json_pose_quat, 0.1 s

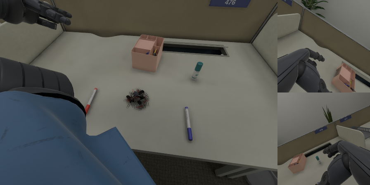R 450 -45 315, -17 83 -53, 98 21 1, 96, tips 17 -13 122, 29 106 124, 6 107 125, -18 107 121. L 253 525 291, 80 -33 -50, -21 -94 28, 71, tips 17 13 122, 29 -105 124, 6 -43 77, -13 -39 69. Camera 172 62 452, 39 51 -77, 79 -61 0
{"right": {"position": [0.450, -0.045, 0.315], "rotation": [0.375, -0.549, -0.681, -0.308], "gripper": 0.096, "thumb": [0.017, -0.013, 0.122], "index": [0.029, 0.106, 0.124], "middle": [0.006, 0.107, 0.125], "ring": [-0.018, 0.107, 0.121]}, "left": {"position": [0.253, 0.525, 0.291], "rotation": [0.177, 0.865, -0.027, 0.469], "gripper": 0.071, "thumb": [0.017, 0.013, 0.122], "index": [0.029, -0.105, 0.124], "middle": [0.006, -0.043, 0.077], "ring": [-0.013, -0.039, 0.069]}}

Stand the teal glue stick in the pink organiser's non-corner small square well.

{"right": {"rotation": [0.374, -0.548, -0.681, -0.309]}, "left": {"position": [0.274, 0.521, 0.287], "rotation": [0.180, 0.866, -0.045, 0.465], "gripper": 0.055, "thumb": [0.017, 0.002, 0.124], "index": [0.027, -0.088, 0.126], "middle": [0.006, -0.044, 0.075], "ring": [-0.013, -0.040, 0.066]}}
